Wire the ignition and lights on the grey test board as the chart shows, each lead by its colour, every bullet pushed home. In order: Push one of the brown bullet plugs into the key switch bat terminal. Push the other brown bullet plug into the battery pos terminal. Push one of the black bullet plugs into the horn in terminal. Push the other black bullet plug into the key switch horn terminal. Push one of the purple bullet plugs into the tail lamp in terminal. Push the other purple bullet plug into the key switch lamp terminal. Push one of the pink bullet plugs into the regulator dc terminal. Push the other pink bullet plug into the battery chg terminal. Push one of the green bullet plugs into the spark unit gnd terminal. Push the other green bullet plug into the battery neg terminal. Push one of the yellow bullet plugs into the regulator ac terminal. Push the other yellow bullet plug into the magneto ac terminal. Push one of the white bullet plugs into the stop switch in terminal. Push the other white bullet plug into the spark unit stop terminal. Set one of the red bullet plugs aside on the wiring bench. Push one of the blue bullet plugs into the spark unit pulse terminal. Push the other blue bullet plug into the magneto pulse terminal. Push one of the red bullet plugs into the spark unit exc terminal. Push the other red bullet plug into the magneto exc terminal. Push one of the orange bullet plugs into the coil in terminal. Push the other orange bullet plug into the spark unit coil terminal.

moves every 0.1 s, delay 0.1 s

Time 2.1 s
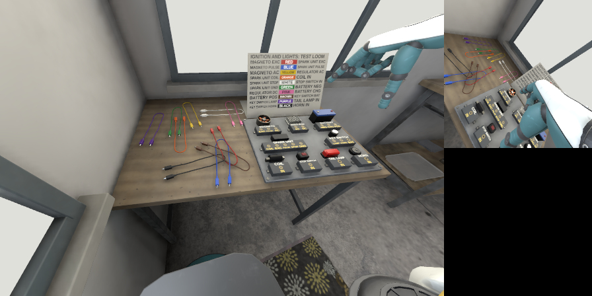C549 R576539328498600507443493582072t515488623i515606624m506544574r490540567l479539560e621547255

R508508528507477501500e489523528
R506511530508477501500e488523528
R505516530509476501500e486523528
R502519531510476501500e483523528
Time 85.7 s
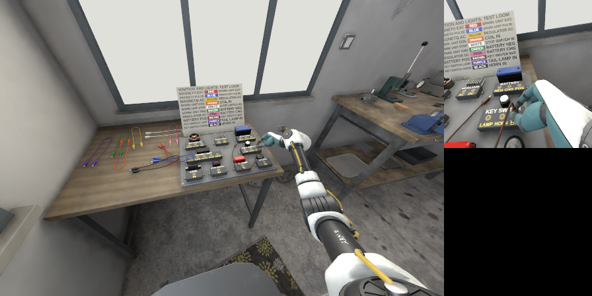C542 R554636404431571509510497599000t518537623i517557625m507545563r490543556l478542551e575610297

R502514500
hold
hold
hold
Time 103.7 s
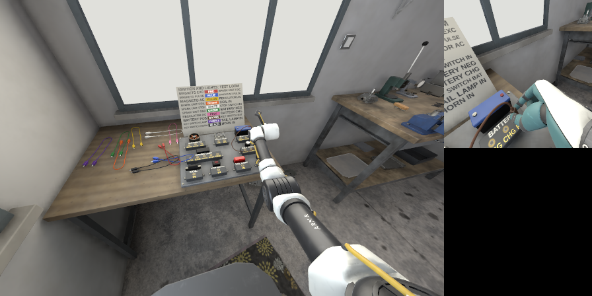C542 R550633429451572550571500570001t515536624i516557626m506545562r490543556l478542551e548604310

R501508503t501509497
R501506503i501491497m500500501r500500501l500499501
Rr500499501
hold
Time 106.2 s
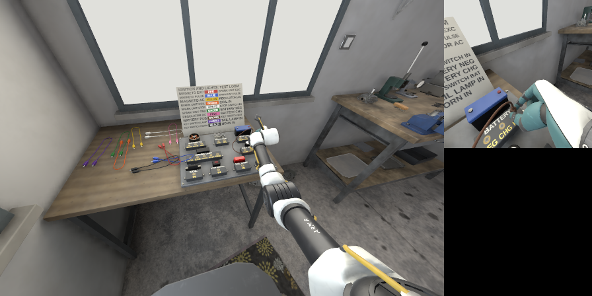C542 R551636428453571553571496570000t517537624i517557626m506545562r490543556l478542551e548607307

hold
R499513500t503534483i506465481
R498514500t503534482i507464480
R498515500t503535482
R499516499i507464479
R499517499
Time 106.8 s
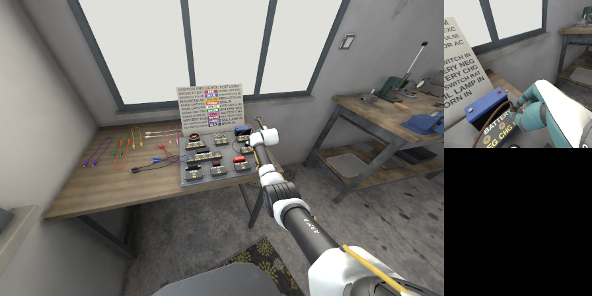C542 R551636428453570553571495570000t518537624i516557626m506545562r490543556l478542551e548607307

R499518499
hold
hold
hold
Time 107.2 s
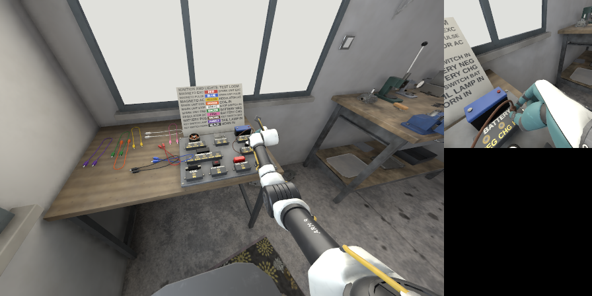C542 R551637428453570553572495570000t519538624i516558626m506545562r490543556l478542551e548608307

hold
hold
hold
R498513501t500531484i507464480
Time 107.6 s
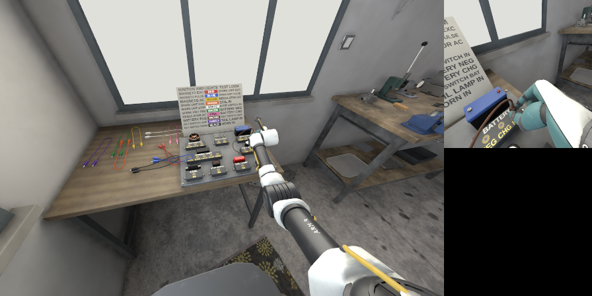C542 R551637428453570553572495570000t520538624i516558626m506545562r490543556l478542551e548608307

R499511502t499527487i506468483
R499508502t499525489i506470486
R500506503t498523490i505472487
Rt498522491i505473488
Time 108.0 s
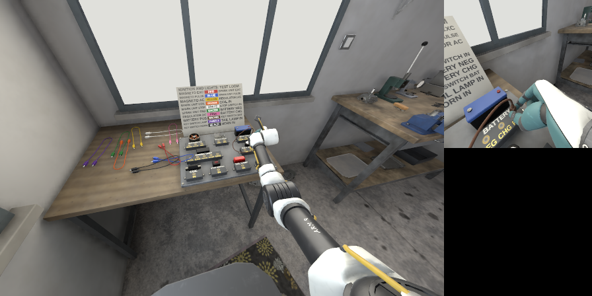C542 R551637428453571553571496570000t520538624i516558626m506545562r490543556l478542551e548607308

Rt499521491i505474488
Rt499520492i505475489
Ri504476490
Rt498520492
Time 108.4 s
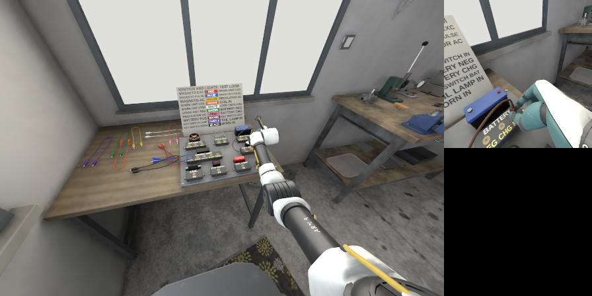C542 R551636428453571552571496570000t519537624i516558626m506545562r490543556l478542551e548607308

R501502503500500500500
hold
Rt499520492
hold
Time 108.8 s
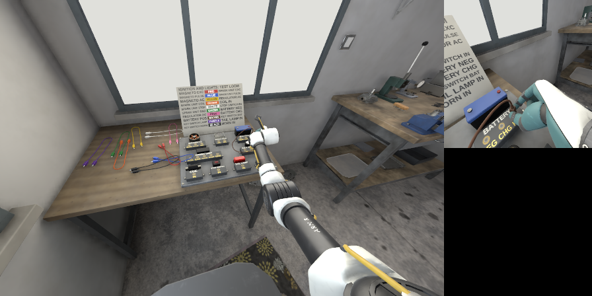C542 R551636428453571552571496570000t519537624i518558626m506545562r490543556l478542551e548607308

R501502502
hold
hold
hold
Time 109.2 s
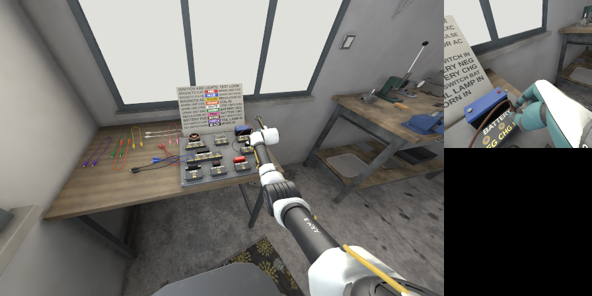C542 R551636428453571552571496570000t519537624i518558627m506545562r490543556l478542551e548607307

hold
R501503503t500510497i500488496
R500505502499500500500t500501500i500499500
R500506501t500498500i500502500
Rt500496500i501504500
R500505502499500500500t498493500i499506499m500499503r500499502l500499501
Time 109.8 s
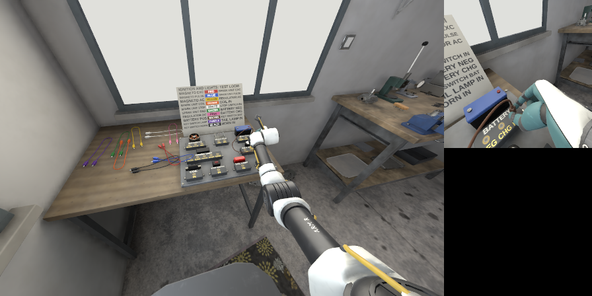C542 R551637428453571552572496570002t519535624i518560627m506545562r490543556l478542551e548607307

Rt497496500i498505499m500499506r500500504l501497503
Ri498502499r500499504l500499504
Rt498500500i498499499m500500506r500497504l500499503
Rm500500505r500497504l500499505
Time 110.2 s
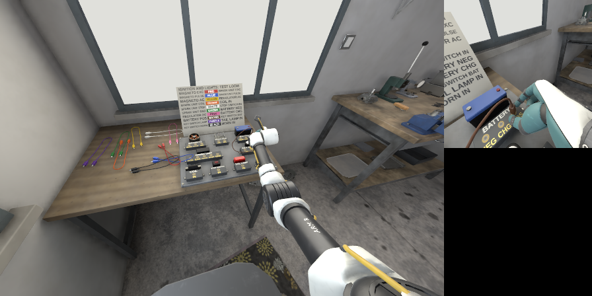C542 R551638428453572551572497570009t516530624i516565626m507544568r490543559l479540553e548607307

R501501503m500500505r500498504
R500497504i500499500m500500502r500500502l501500504
R499492505m500500502r500500502
R498488506l500500501
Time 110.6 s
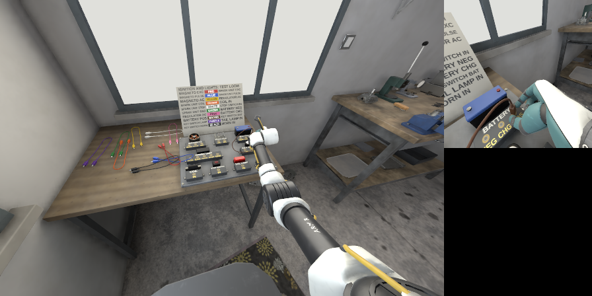C542 R551637428453572551572497570009t516530624i515564625m507544573r490540564l479539559e548607307

R498486506r500500502
R499488505
hold
hold
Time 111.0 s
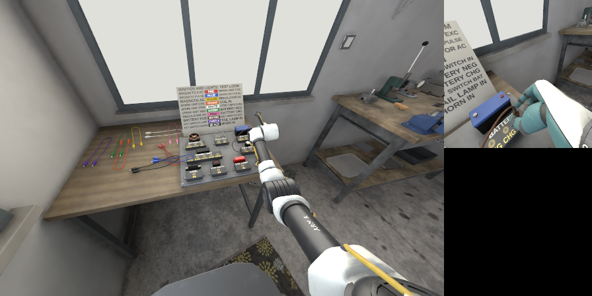C542 R550631429453572551572497570009t516530624i515563625m507544574r490540566l479539560e548605309

hold
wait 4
R500503503
hold
hold
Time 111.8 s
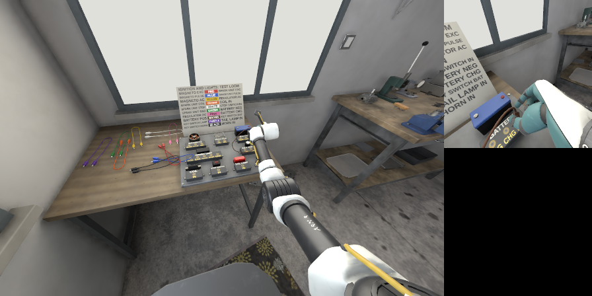C542 R550631429453572551572497570009t516530624i515563625m507544574r490540566l479539560e547605309

hold
Rt499505500i500496500
hold
Rt500505500i501495500
Rt501505499i501495499
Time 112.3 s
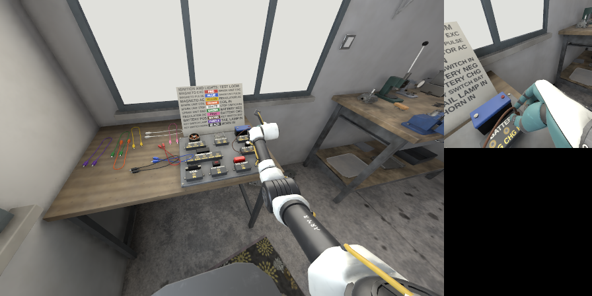C542 R550631429453572551572497570003t515534625i516560625m507544574r490540566l479539560e547605309

Rt502518493i503482493m500500498r500501498l500500498
R501502502t501506498i501494498m499500500r500501499l501500500
Rt501515494i502486494m500500497r500501498l500500498
Rt503525489i505477489m500500497r500500497l501500497
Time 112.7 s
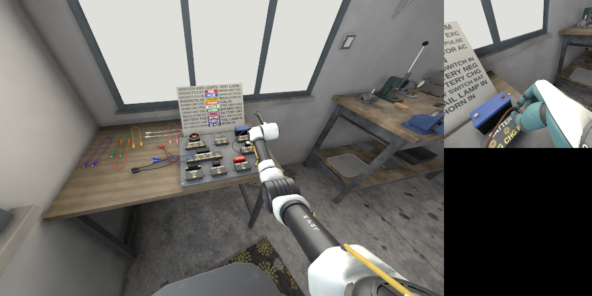C542 R550631429453572551572497570000t515539623i516555624m506544573r490541565l479539559e547605309

Rt503526488i505476488m500500497
R501503502t503525488m500500497r499500497l501501498
Rt503521491i504481491m500500497r499500497l500500498
R501505502t502511496i502489496m500500497l500500498
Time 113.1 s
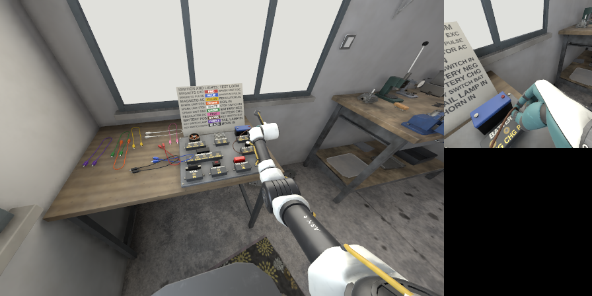C542 R550631429453572551572497570000t515542622i517552623m506544569r490541561l479540555e547605309

R501506502t501508497i501492497m500500497r500501497l500500498
R501508501m500500497r500501497l500501498
R501511500t500506498i501495498m500500497l500501498
R501513500m500500497r500501498
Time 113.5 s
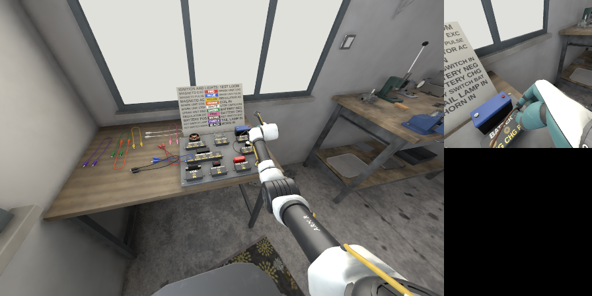C542 R550632429453571552572496570000t516543622i517550623m506544565r490541558l478540553e547605309

R502514500m500501498l500501499
R502515500t499505499i501496499r500501499
R502518500t498504499i500496499r500501499l500501499
R501520499t498504499
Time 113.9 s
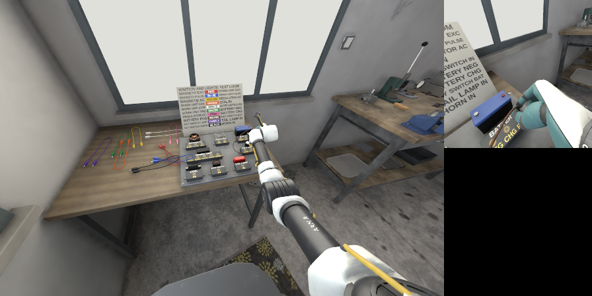C542 R550632430453571553571496570000t518543623i518552624m506545563r490542556l478541551e547606309

R501522499t498502499i500498499
R501523499t498502500i500499500m500500501r500500501l501500501
Rt498501500i499501501m500499502r500500502l501499502
Rm500499503r500499503l501499503
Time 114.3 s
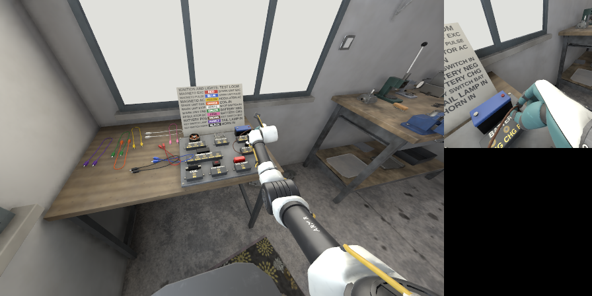C542 R550633430453570554571495570000t518540624i518551624m506545564r490543557l478542551e547606309

Rt497501500i499502501m500499504r500499503l500499503
R501522499m500500504r500499503l500499503
Rt497501500i499503501m500500504r500499503
R500522500l501499502
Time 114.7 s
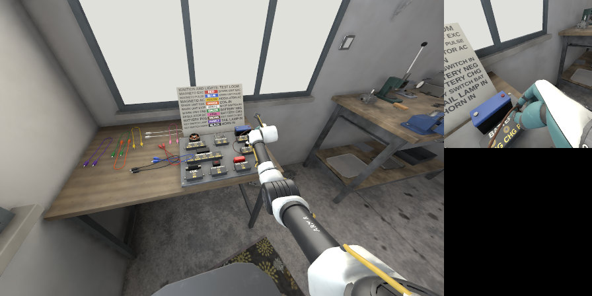C542 R550633430453570554571495570000t518539625i518551624m506544568r490541561l478540555e547606309

Rm500500502r500500502
R499522500l500500502
R500522500m500500501r500500502
R501523500m500500501l500500501
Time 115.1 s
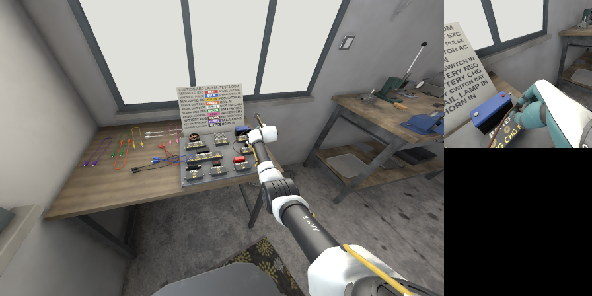C542 R550633430453570554571495570000t518538625i518550624m506544571r490541563l479539557e547605309

R503522499
R503521497m500500501
hold
R501521497
